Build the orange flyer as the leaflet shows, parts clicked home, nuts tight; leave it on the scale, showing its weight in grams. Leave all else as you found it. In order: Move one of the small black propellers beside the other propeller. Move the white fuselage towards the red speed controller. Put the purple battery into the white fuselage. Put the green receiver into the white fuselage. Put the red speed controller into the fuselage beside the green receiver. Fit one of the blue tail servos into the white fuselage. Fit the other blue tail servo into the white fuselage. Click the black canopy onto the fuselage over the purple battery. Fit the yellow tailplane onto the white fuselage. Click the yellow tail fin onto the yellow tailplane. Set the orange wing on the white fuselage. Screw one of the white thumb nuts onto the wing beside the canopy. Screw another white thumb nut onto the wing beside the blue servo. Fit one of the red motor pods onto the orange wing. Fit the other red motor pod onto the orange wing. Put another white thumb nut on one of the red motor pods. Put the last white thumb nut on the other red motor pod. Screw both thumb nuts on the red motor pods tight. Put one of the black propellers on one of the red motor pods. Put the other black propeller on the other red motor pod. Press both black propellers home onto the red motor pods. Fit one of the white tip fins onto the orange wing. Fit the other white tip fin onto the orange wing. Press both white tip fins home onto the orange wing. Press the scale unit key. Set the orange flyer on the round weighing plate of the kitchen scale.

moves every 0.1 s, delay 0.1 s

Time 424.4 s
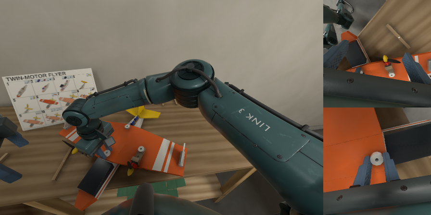C537 R446604312500600500469500405023e519526310 L407573291500600500439500579107e368527227 E493538

hold
R500500500500500500490
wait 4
R500489500
R501477500
R506465503
R514461505e516475502
R525466511500502500500e526476506
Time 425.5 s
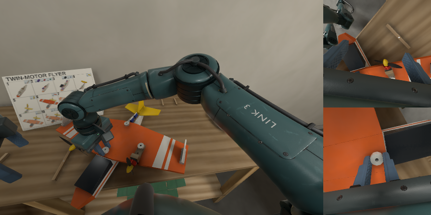C537 R447596312499600500469500405023e521523311 L407573291500600500439500579107e368527227 E493538

R534476515500505500500e534480509
R541487518500506500500e539486511
R543494518500505499500
R543499518500504499500
R543499518500505499500
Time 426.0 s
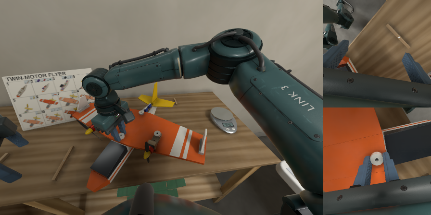C537 R465585320499600500463500407023e539514315 L407573291500600500439500579107e368527227 E493538

R544499519500505500500e540495504
R544499518500505500500
R543499518500505500500
R542499518500505499500
R543499519500504499500e536499496
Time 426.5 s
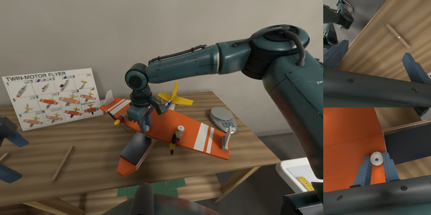C537 R488585330499600500455499411023e560512318 L407573291500600500439500579107e368527227 E493538

R543499518500504499500e536498494
R543498518501505500500e535500493
R543498518501505500500e534502492
R543499518500505500500e532503491
R542499518500505499500e530503490
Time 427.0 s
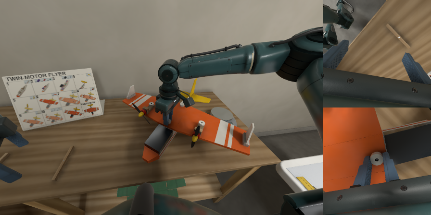C537 R510585340499600500448500415023e580513315 L407573291500600500439500579107e368527227 E493538

R542499518500505499500e528504490
R543499518500505500500e527504489
R543499519500505500500
R543498519501504500500
R542499518501504499500
